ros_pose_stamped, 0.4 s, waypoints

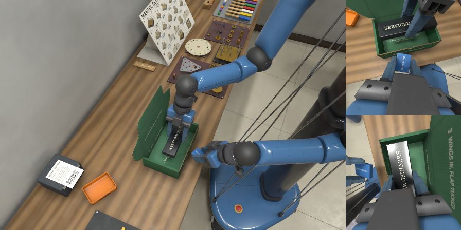R 458 83 934, 10 31 -94, 95 -31 0, 50. L 366 159 933, 55 -34 -76, -64 -76 -13, 39. Base. Camera 445 617 1806, 3 -59 -81, -100 -7 1
right_pose: {position: {x: 0.4584, y: 0.0833, z: 0.9336}, orientation: {x: -0.799, y: -0.578, z: -0.134, w: 0.098}}
right_gripper: {position: 0.0497}
left_pose: {position: {x: 0.3657, y: 0.1594, z: 0.9331}, orientation: {x: 0.874, y: -0.344, z: 0.339, w: 0.060}}
left_gripper: {position: 0.0388}
base: {forward: 0.0000, left: 0.0000, turn_left: 0.000}

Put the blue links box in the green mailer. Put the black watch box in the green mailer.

right_pose: {position: {x: 0.4584, y: 0.0825, z: 0.8850}, orientation: {x: -0.799, y: -0.577, z: -0.135, w: 0.099}}
right_gripper: {position: 0.0467}
left_pose: {position: {x: 0.3658, y: 0.1592, z: 0.9332}, orientation: {x: 0.874, y: -0.344, z: 0.339, w: 0.060}}
left_gripper: {position: 0.0366}
base: {forward: 0.0000, left: -0.0001, turn_left: 0.000}
